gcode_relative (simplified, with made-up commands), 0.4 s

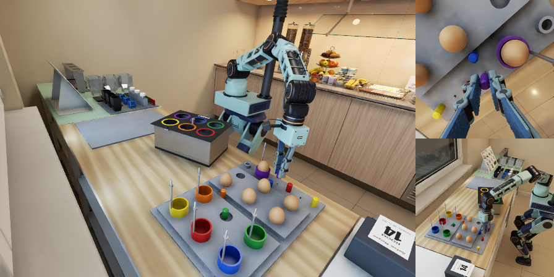R 384 560 70, 1 1 -100, -41 -91 -1, 16. Base. Camera 1002 846 491, -60 -66 -45, -76 65 7

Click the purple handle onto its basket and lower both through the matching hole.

G91 G1 X-2.7 Y-21.3 Z69.9 A-0.1 B-0.1 C-11.0 S0.2
